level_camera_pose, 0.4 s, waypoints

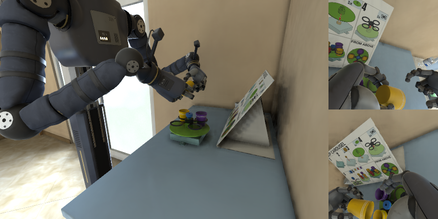R 56 97 564, 29 29 91, 79 47 -40, 64, tips 15 8 124, 24 86 125, 7 86 125, -10 40 66, -21 39 59. L 105 106 662, -63 37 -68, -77 -41 49, 33, tips 16 -23 124, 24 -70 125, 7 -71 125, -10 -43 56, -22 -42 51. Base. Camera 336, -1 30 95, 100 4 0
R514524391529529591579547460064t500500500i500500500m500500500r500500500l500500500 L526527415437537432423459549033t500500500i500500500m500500500r500500500l500500500 B500500500

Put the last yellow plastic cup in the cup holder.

R513521385542508590571560462063l500500499 L524523408443517419426446541018t501489498i499506499m500505498r500500499l501501501
